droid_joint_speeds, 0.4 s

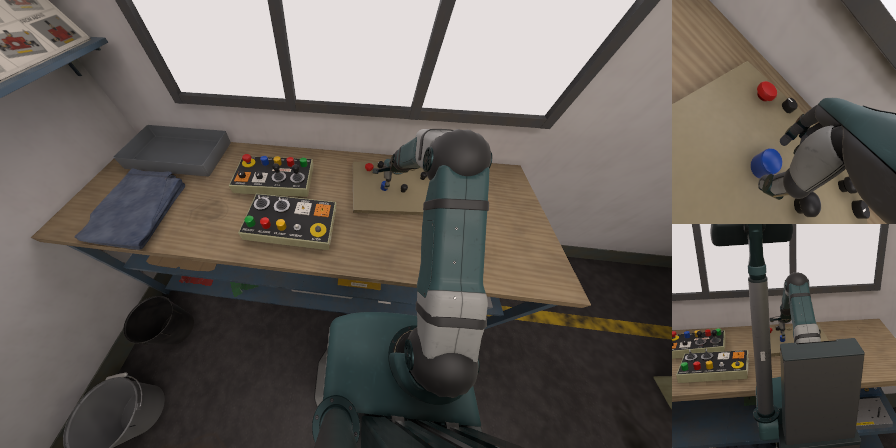R joints -1 46 89 8 0, 722 30 67, 0 0 -100, 100 2 0, 30, tips 15 15 125, 15 78 125, 6 43 74. Torso joints 607. Base. Camera 12 179 747, 57 5 -82, 9 -100 0

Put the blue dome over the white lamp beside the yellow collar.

[0.00, 0.07, -0.01, -0.06, 0.00, 0.79, 0.000, 0.012, 0.000, 0.000, -0.016, 0.000, 0.000, 0.000, 0.000, 0.000, 0.000, 0.000, 0.000]
